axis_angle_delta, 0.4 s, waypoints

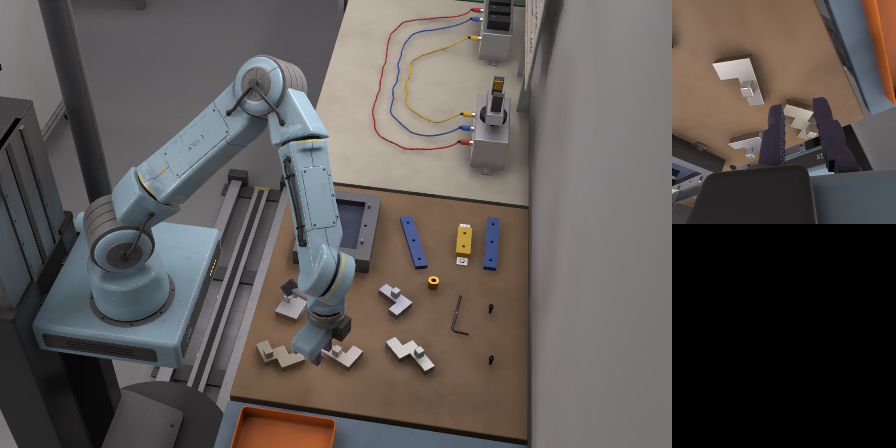R 468 -120 945, 0 0 -100, -40 -92 0, 25. Base. Camera 611 -1035 2163, -10 71 -70, 99 16 2

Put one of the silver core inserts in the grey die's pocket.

position: 2.3 5.7 -3.8; rotation: -0.01 0.01 -1.00 4.0
base: 0.0 0.0 0.0
